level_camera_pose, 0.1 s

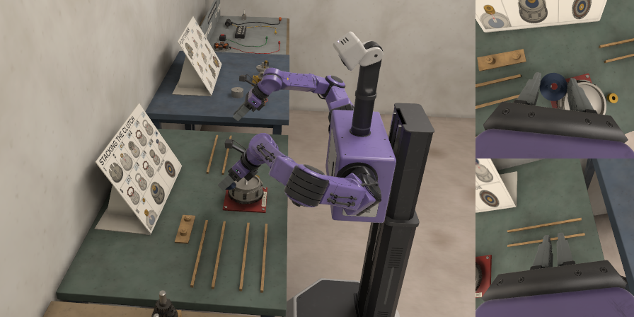R 6 908 1830, -64 77 5, 8 0 100, 14. L -27 948 1415, -55 79 29, 48 1 88, 53. Base. Camera 1065, 0 52 85, 100 -1 0
R502727707436577505508500600014 L493737604445579529548501588053 B500500500

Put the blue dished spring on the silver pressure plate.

L505736615449579534555500583044
